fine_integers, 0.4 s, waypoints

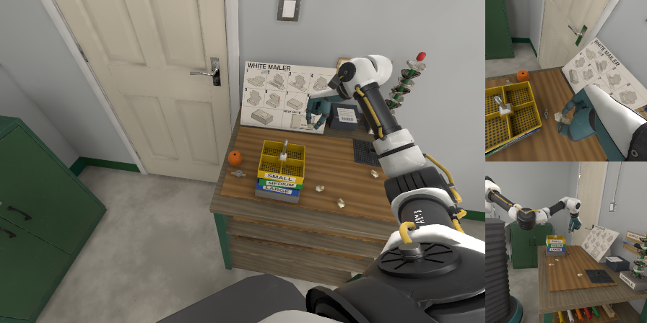R 493 -484 229, -13 20 -97, 99 10 -11, 10, tips 15 28 125, 15 61 126, 7 44 67, -10 42 60, -22 41 55. Base. Head -24 49. Camera 66 -38 694, 60 -26 -76, -41 -91 0
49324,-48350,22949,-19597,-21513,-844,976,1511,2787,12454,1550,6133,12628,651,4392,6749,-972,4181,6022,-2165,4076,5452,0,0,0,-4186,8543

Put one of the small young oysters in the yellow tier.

46051,-41874,20167,-19274,-22507,-1721,0,1523,3377,12339,1639,5491,12466,647,4396,6766,-978,4189,6033,-2136,4073,5453,4,-3,0,-4182,8541
